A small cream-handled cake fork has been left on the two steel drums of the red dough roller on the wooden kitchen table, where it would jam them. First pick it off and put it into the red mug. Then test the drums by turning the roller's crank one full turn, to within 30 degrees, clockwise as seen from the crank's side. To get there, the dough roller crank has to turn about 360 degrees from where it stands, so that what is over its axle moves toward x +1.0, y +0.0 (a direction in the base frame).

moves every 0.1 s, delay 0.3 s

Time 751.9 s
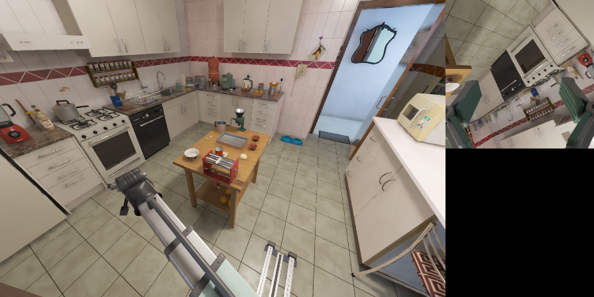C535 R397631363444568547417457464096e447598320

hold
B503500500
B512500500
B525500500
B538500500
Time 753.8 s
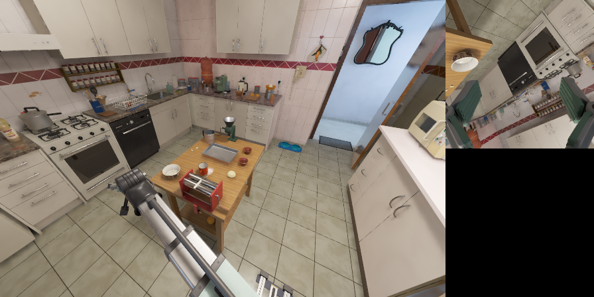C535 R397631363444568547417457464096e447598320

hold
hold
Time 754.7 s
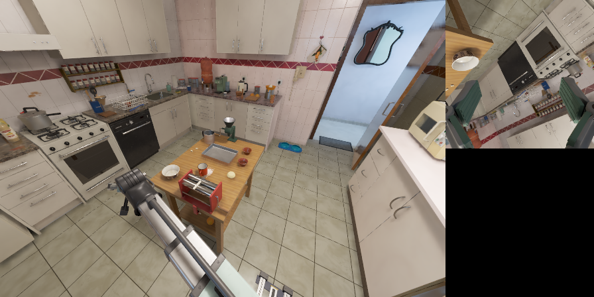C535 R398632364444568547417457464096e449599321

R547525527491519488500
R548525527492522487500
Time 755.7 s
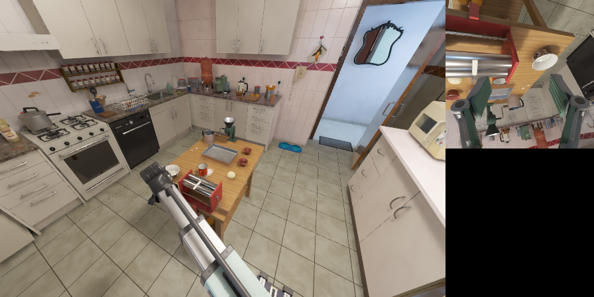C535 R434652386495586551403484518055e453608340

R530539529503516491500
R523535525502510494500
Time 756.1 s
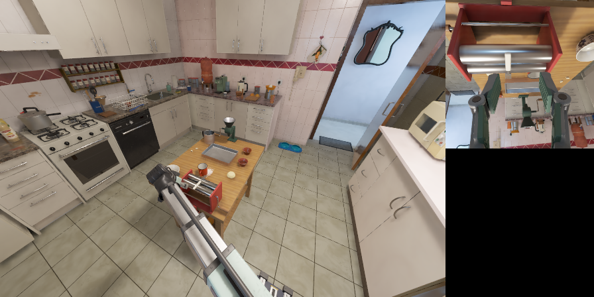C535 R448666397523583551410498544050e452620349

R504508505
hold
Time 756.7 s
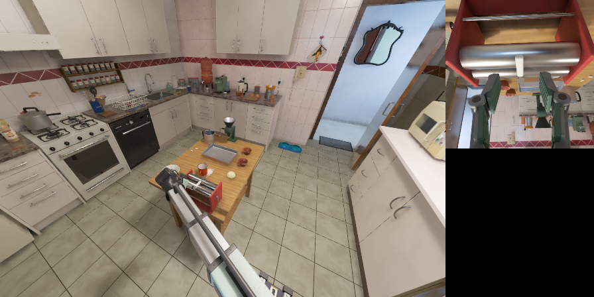C535 R453673402527582550412500548051e453627354

R507521512
R508525515
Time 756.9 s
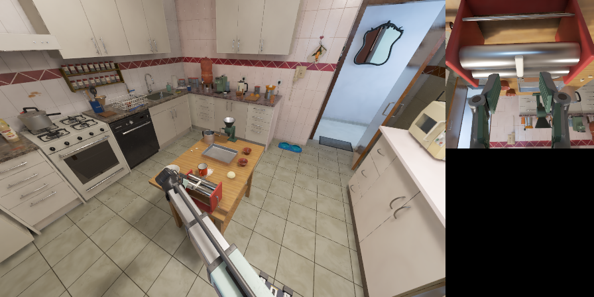C535 R453674402527582550412500548050e453627354

R508526515
R507524514
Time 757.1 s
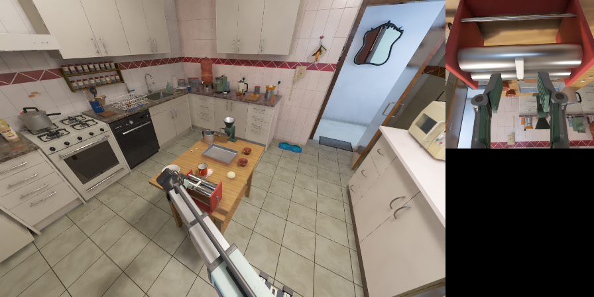C535 R454678405527582550412500548036e454630356

R506518511
R505514509
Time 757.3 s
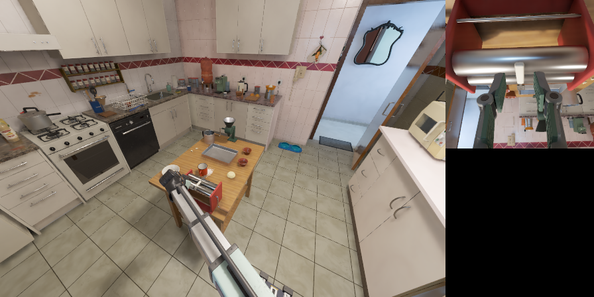C535 R456682407527582550412500548036e455634358

R504509506
R502506504
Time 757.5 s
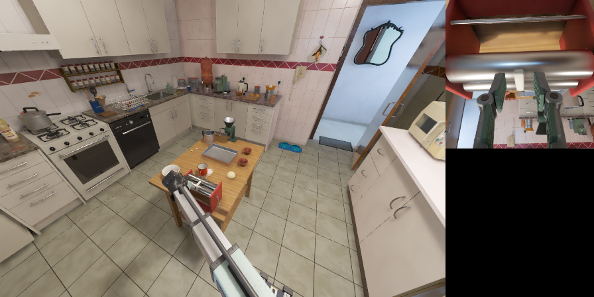C535 R457686409527582550412500548037e456637360

hold
hold
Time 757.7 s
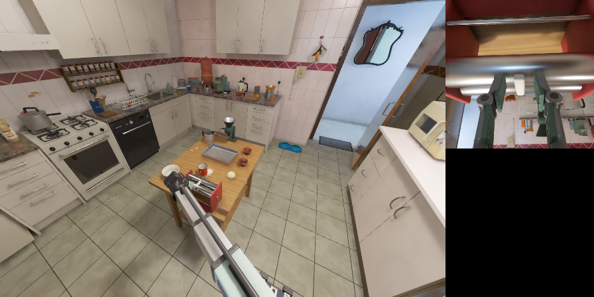C535 R457687410527582550412500548037e456639361

hold
R500500500500500500464
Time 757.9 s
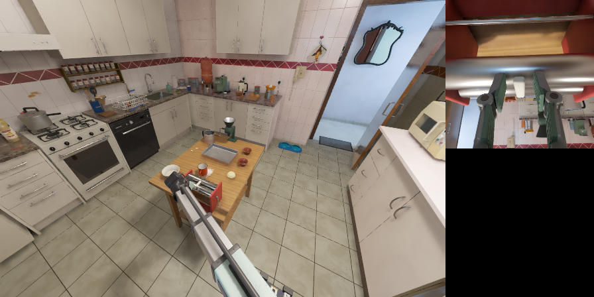C535 R458687410527582550412500548037e457639362

hold
hold
hold
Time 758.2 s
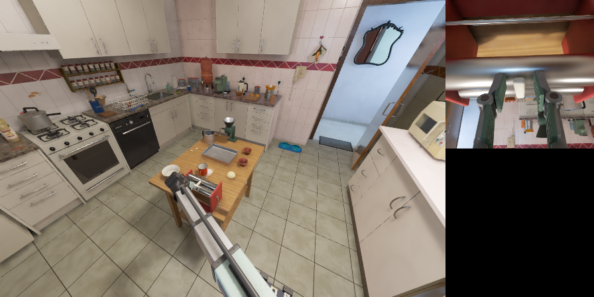C535 R458688411527582550412500548036e457639362

hold
hold
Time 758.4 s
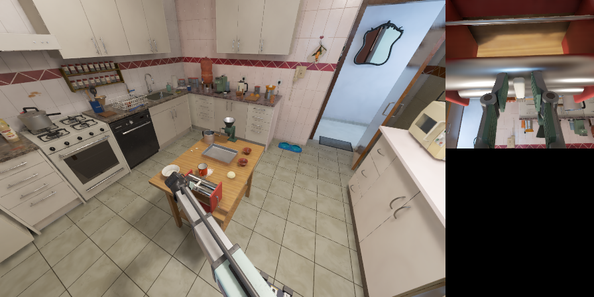C535 R458688411527582550412500548013e457639362

hold
hold
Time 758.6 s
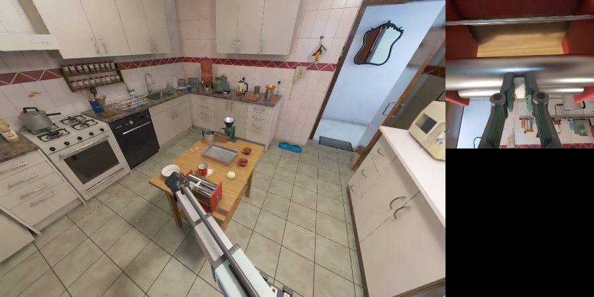C535 R458688411527582550412500548013e457639362

R499491502
R497481505500502502500
R491472514501506507500
R485469524502510513500
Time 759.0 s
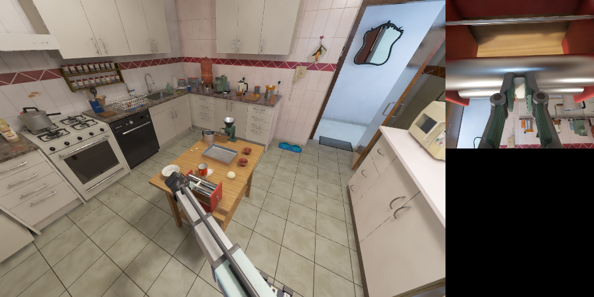C535 R458687411527582550412500548013e457639362

R480473532503514517500
R478477537503517520500
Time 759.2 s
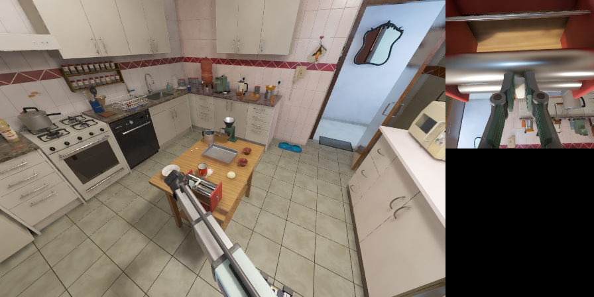C535 R457683412526583550413498550013e456635364

R479481538503519522500
R480483539502519523500
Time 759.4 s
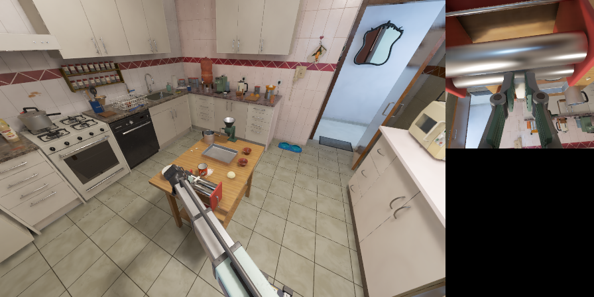C535 R453678417522584549418489556013e455630369

R482484539502519523500
R483486540501519523500
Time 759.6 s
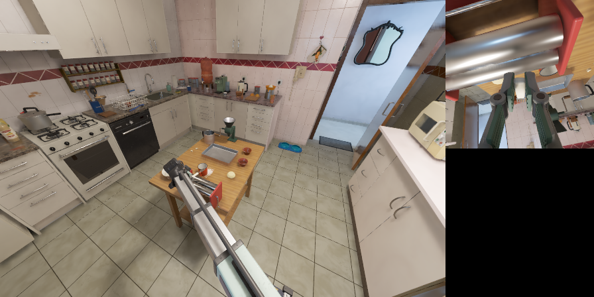C535 R449673425516586548429476566013e454626375

R485486541500520522500
R487486541499520522500
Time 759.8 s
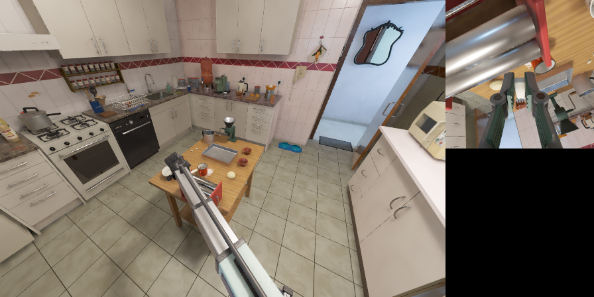C535 R446671432509588547441466573013e454623382

R490487542498520522500
R492488542497520522500
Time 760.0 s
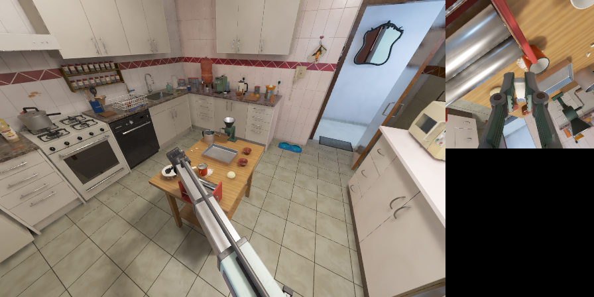C535 R443669439503588547455460580013e454620389

R494489543497520522500
R497489543496520522500
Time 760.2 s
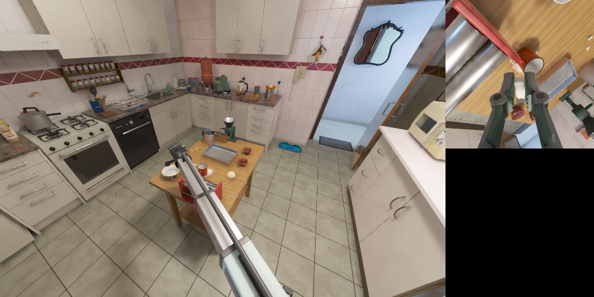C535 R442667444499589546466457584013e455618396

R500490543496520522500
R502492543495520522500
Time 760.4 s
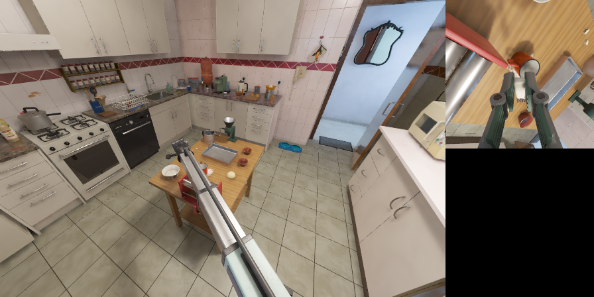C535 R440665451493589544482455588013e457616404

R504494542494520522500
R506496542493519521500
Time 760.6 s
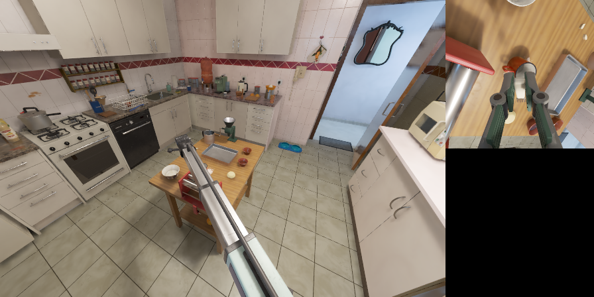C535 R440663459486589543499456590013e459615412

R509498542492519521500
R511501541491519521500
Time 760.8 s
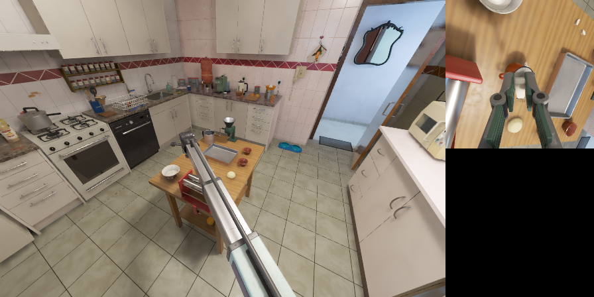C535 R441662466480588542515460590013e463614419

R513504541491519521500
R515507539490519520500
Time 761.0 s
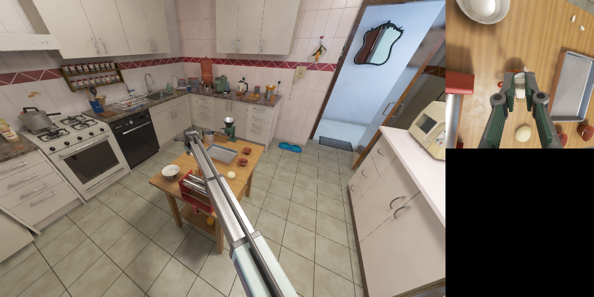C535 R442662473474587541529467590013e467614427

R516514538490518519500
R516521534490517517500
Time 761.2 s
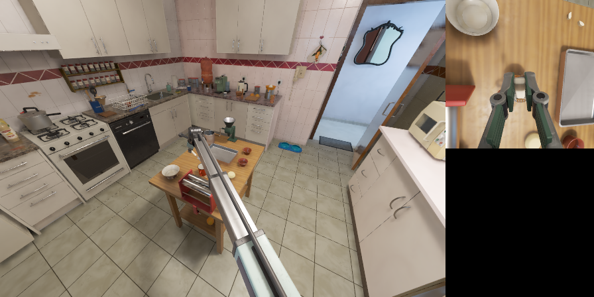C535 R445662481466586539546479586013e471615434

R513526525493512513500
R509525516496507508500
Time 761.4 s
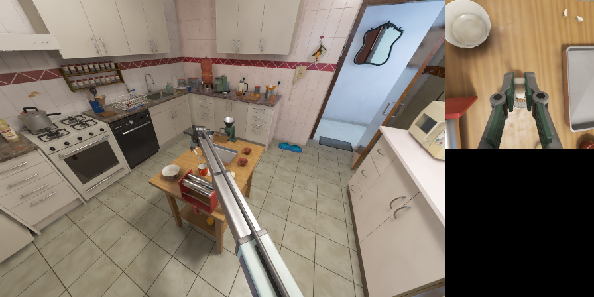C535 R447665488461584538557490582013e476617441

R505517507498503504500
R502510502
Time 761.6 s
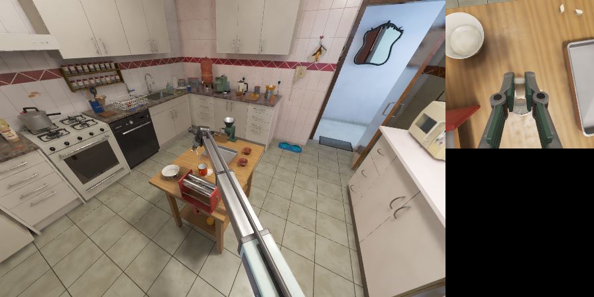C535 R450669492457582537563498577013e481622446

hold
hold
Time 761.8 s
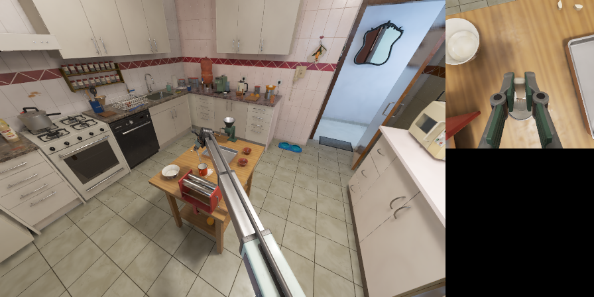C535 R450672493456582537564500577013e483626448

hold
R501506499
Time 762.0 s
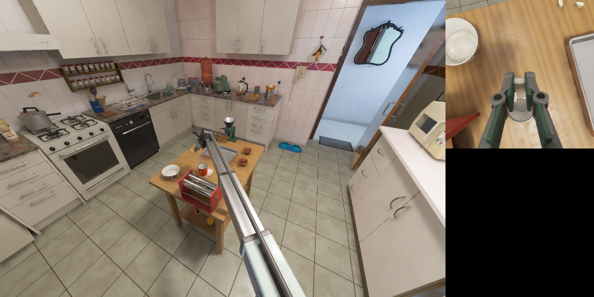C535 R450673493456582537564500576013e483627448

R502514498
R503527497
R504535496
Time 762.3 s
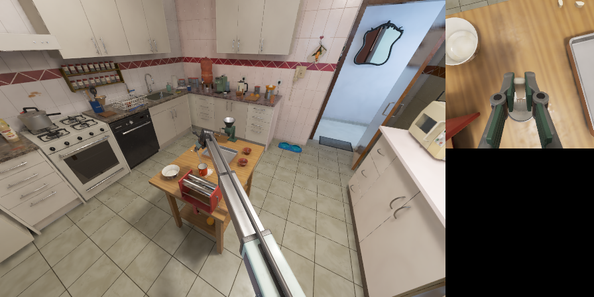C535 R450673493456582537564500576013e483627448

R505541496
R506542495
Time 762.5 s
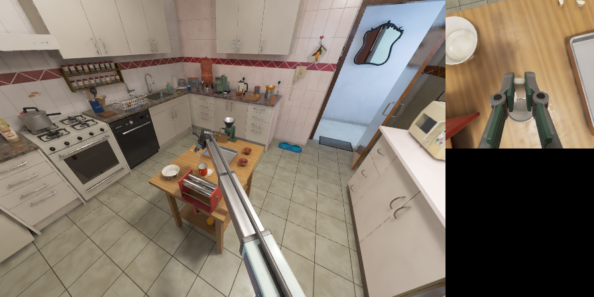C535 R451677493456582537564500577013e483630448

R506537496
R505531496
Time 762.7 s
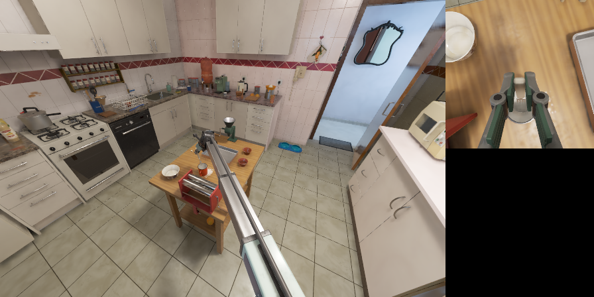C535 R451682492456582537564500577013e484636447

R503523497
R502517498
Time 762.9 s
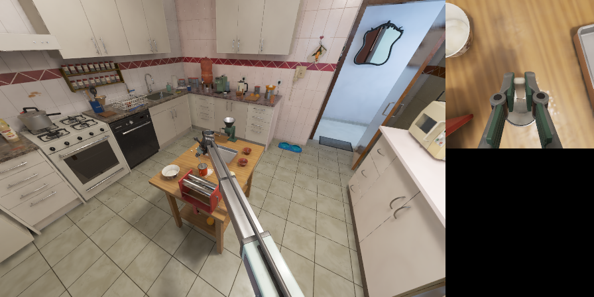C535 R453690491456582537564500577013e485642446

R502512499
R501507499500500500525
